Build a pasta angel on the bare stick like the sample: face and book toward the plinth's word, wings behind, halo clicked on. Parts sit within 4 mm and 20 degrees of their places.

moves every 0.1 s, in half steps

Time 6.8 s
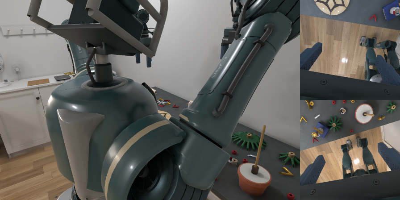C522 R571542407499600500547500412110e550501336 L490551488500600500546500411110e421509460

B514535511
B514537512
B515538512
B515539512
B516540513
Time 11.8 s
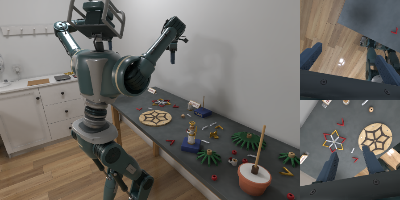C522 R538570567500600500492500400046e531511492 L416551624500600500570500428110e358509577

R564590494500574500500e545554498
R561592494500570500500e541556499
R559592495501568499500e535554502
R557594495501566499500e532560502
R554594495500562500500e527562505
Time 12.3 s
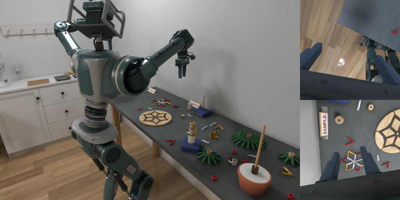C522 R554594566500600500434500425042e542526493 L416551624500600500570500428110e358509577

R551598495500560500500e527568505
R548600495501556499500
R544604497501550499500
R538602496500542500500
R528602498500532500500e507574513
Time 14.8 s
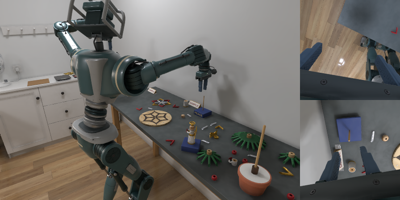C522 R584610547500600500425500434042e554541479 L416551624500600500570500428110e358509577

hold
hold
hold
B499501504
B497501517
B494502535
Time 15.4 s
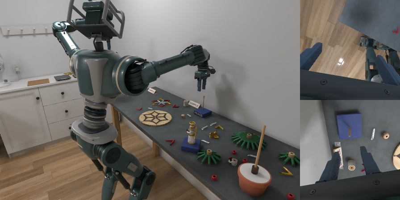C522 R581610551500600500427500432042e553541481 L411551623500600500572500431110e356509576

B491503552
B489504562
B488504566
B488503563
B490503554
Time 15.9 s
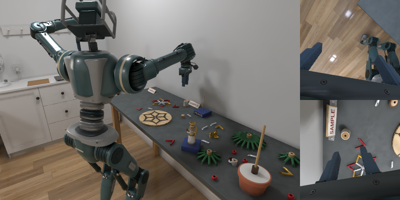C522 R558610579500600500444500417042e547541504 L376551611500600500585500448110e333509555

B493502540
B496501521
hold
hold
hold
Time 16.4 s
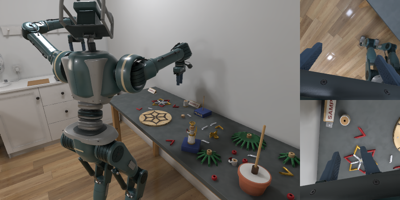C522 R551610585500600500449500414042e543541512 L368551607500600500588500453110e327509546

hold
hold
hold
R501502499
R506508497500494500500
R513520493500484500500
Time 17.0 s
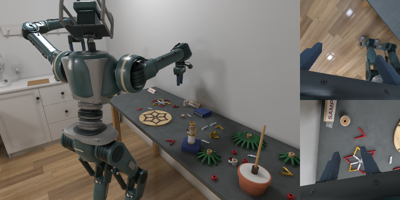C522 R552611585500600500451500413042e543541511 L368551607500600500588500453110e327509546

R524540485500470500500
R533558479500460500500
R539572477500454500500
R539578477500452500500
R533580479499458499500
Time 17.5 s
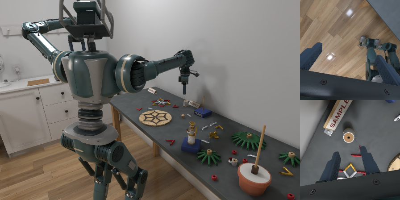C522 R561628580499600500487500401042e547550509 L368551607500600500588500453110e327509546

R526576483499468499500
R514556492500482500500
R506536497
R501516499
hold
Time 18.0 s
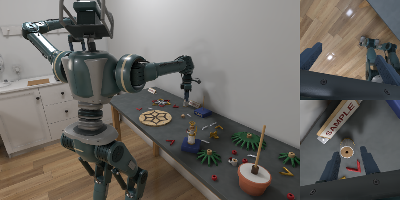C522 R564639578500600500498500400042e547558509 L368551607500600500588500453110e327509546

hold
hold
R498504507500500500497
R497512514
R496520513
R499520504501500499497
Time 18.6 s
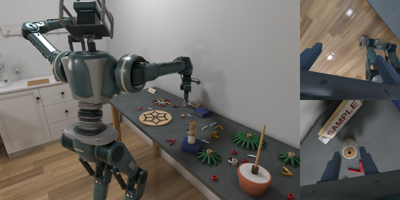C522 R563641580500600500498500400039e545560511 L368551607500600500588500453110e327509546

R500514500
hold
hold
R500498500500500500497
hold
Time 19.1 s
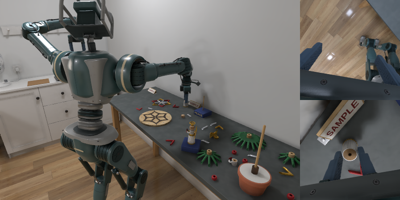C522 R563643580500600500498500400033e545560511 L368551607500600500588500453110e327509546

R500500500500500500497
hold
R500500500500500500497
hold
R500500500500500500497
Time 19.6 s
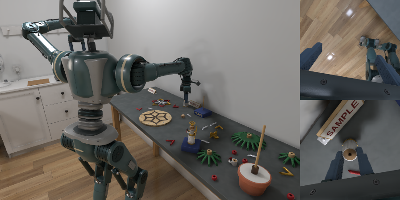C522 R563643580500600500498500400027e545560511 L368551607500600500588500453110e327509546

hold
R500500500
R500500500500500500497
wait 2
R500484500
R501466499
R506436492500508500500
R510418479500520500500e518444469
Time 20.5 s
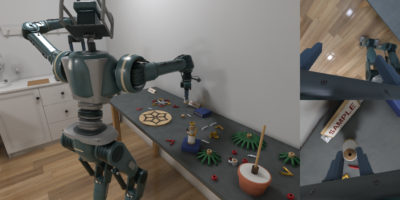C522 R564633579500600501494501400027e547556509 L368551607500600500588500453110e327509546

R519406465500534500500
R525410451499546501500
R531416443499554501500
R535422436500562500500
R538426430500568500500
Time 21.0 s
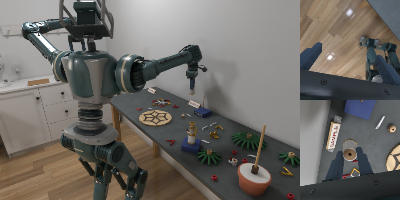C522 R572611565501600500450501414027e553542495 L368551607500600500588500453110e327509546

R540434426499572501500
R545442420499578501500
R547452419500580500500
R542472426500574500500
R535494438500560500500
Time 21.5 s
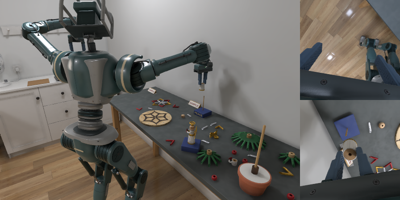C522 R583599545500600500407500464027e557537476 L368551607500600500588500453110e327509546

R522514462500538500500
R509524483500518500500
R501520496
hold
hold
R500500500
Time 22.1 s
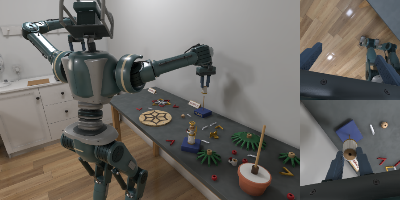C522 R585602542500600500403500476027e558539472 L368551607500600500588500453110e327509546

R499500501500502500500
R490500498500520500500e504514493
R480498494500544500500e505516485
R473496492500568500500e502506482
R469494494500584500500e499496482
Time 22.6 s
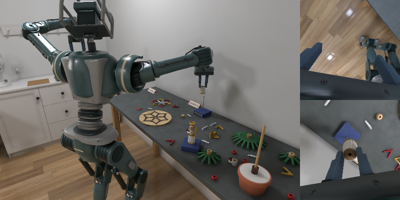C522 R581602540500600500401500512027e558541469 L368551607500600500588500453110e327509546

R472494497500592500500e499494487
R477496500501594501500e499494493
R484496501501594501500e499494499
R490498504500594500500e499494501
R494498508500594500500e498492510
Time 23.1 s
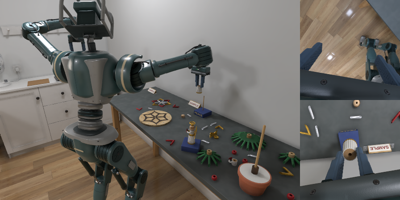C522 R576601541500600500444500583027e558540467 L368551607500600500588500453110e327509546

R500496511501594501500e500498511
R510496513501596501500e501506516
R515498516500594500500
R522502520500594500500
R525502523500590500500
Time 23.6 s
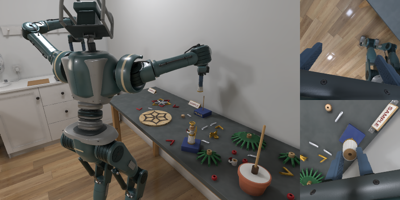C522 R580601545500600500525500597027e558540472 L368551607500600500588500453110e327509546

R522508517500568500500
R517514512500546500500
R507512504500522500500
R501504501
hold
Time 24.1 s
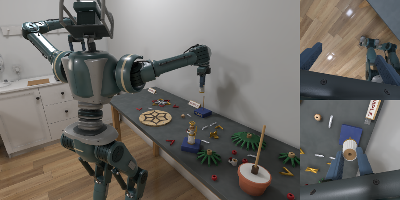C522 R582603547500600500552500586027e557540477 L368551607500600500588500453110e327509546

hold
R507506493
R513510488
R517514483
R517514486
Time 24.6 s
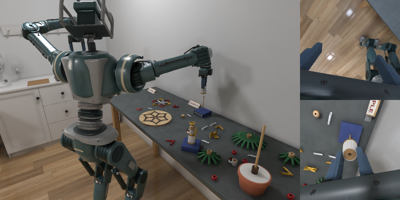C522 R585605545500600500551500586027e558541475 L368551607500600500588500453110e327509546

R510518490
R503522497
R500524500
R500524500
R500528500
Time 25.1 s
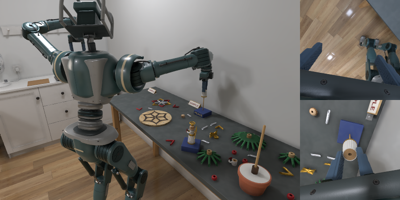C522 R586610544500600500551500586027e558543475 L368551607500600500588500453110e327509546

R500540500
R501560501
R501580501e501522513
R500588500
R500580500
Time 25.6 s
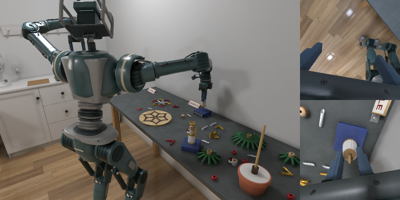C522 R586629544500600500551501586027e559549478 L368551607500600500588500453110e327509546

R500560500
R501536501
R499514501
R500504500501500499500
R500502500
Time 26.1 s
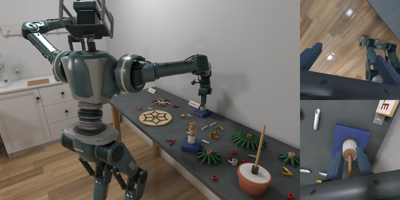C522 R586635544500600500551500586027e559552479 L368551607500600500588500453110e327509546

hold
R500502500500500500510
hold
hold
hold
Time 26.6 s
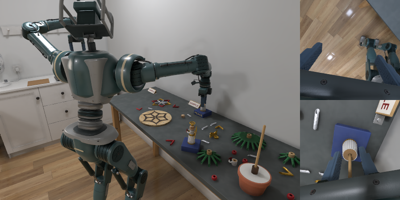C522 R586636544500600500551500586037e559552479 L368551607500600500588500453110e327509546

R500496500
R500484500
R500466500
R500436500
R500412500500500500497
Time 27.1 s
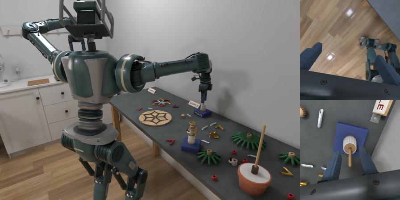C522 R586626544501600500551499586037e559550477 L368551607500600500588500453110e327509546

R499412496500502500500
R499428487500504500500
R499454459499512501500
R500474428499524501500
R499494404501532501500
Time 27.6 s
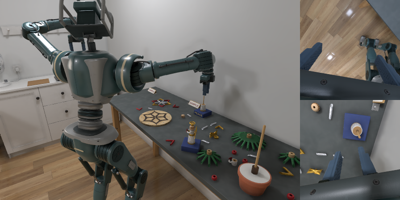C522 R586612534500600500561500579034e559545466 L368551607500600500588500453110e327509546

R499506395501534501500
R498518388499534501500
R498524391499534501500
R498528394500534500500
R499532395500534500500
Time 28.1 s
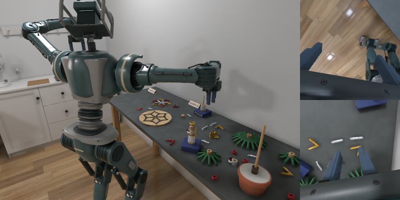C522 R586617505500600501583499556034e555555439 L368551607500600500588500453110e327509546

R499538395499534501500
R498542397499532501500
R498548400500532500500e450548428
R497554405500530500500e450542437
R497566416499528501500e457534453
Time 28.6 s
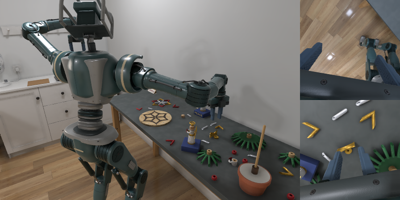C522 R586629479500600501595500530034e544567419 L368551607500600500588500453110e327509546

R498568432499522501500e467520465
R501560458500514500500e481514483
R502542482
R501522499
hold
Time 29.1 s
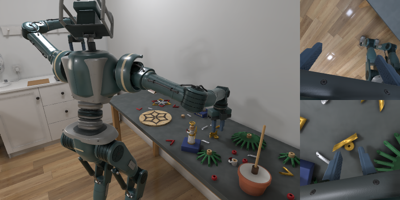C522 R586641471500600500598500522034e539570414 L368551607500600500588500453110e327508546

hold
R500498500
R500500500500500500497
R499512496500502500500e503490500
R499526493e507480502
R500542494499502499500e514472509
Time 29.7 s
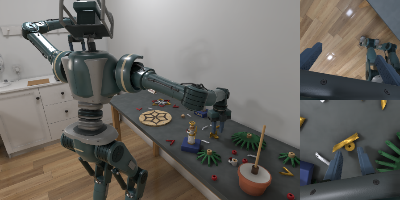C522 R586644471500600500598500521031e540568415 L368551607500600500588500453110e327509546

R501550499e521472519
R500544500e521480522
R500528500e511486512
R500512500500500500500
R501506499500500500496
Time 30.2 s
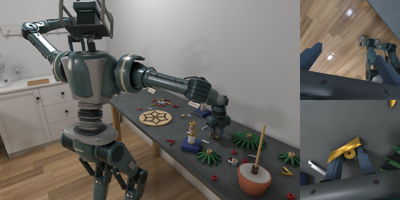C522 R586652470500600500598500521031e544563418 L367551607500600500588500453110e327509546

hold
R501506499500500500496
R503506500500500500496
hold
R501506499499500499496
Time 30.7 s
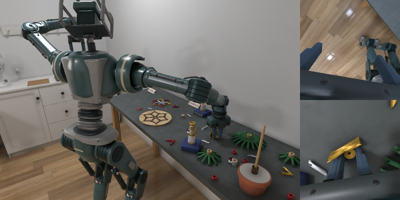C522 R586652470500600500598500521024e544563418 L367551607500600500588500453110e327509546

hold
R501506499500500500496
R501506499501500499505
hold
hold
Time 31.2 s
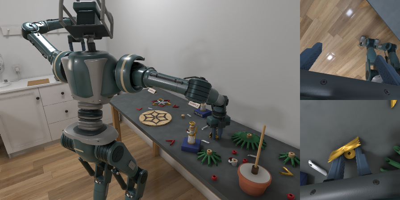C522 R586652470500600500598500521023e544563418 L367551607500600500588500453110e327509546

R501490499500500500500
R501470501500494500500
R501440516500470500500
R501422533500444500500
R502426542499422499500
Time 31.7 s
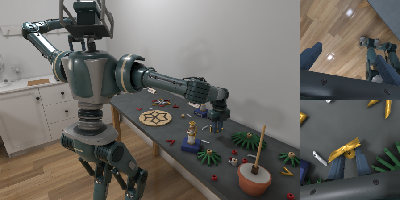C522 R586641474500600500592500540022e542563417 L368551607500600500588500453110e327509546

R502440548500410500500e515496519
R502452548499408501500e521500527
R502456551500408500500
R502460551500406500500
R501464550500406500500
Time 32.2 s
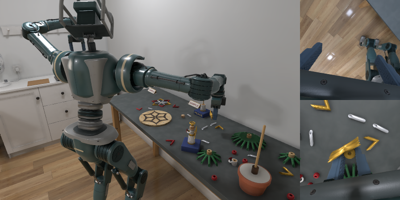C522 R586628486500600500532500595022e547561423 L368551607500600500588500453110e327509546

R502468551500404500500
R501470550499406499500
R502472551499406499500
R502472551500406500500
R502474551500406500500
